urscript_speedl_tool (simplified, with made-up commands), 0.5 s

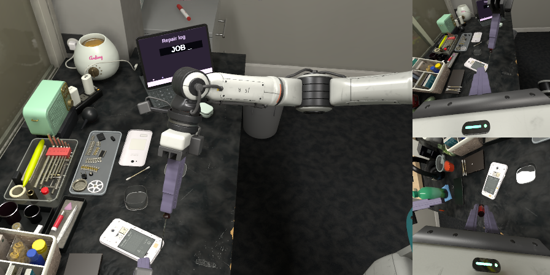R -78 688 488, -18 84 -52, 22 55 81, 17. L -110 657 331, -13 59 80, 99 0 16, 0. Camera 819, 0 71 71, 100 0 0

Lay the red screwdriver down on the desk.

right: speedl(in_tool([-0.028, 0.034, 0.040, 0.61, 0.43, -1.77]), a=5)
right: rq_move(233)
left: speedl(in_tool([0.003, 0.000, -0.014, 0.00, 0.00, 0.00]), a=5)
left: rq_move(255)
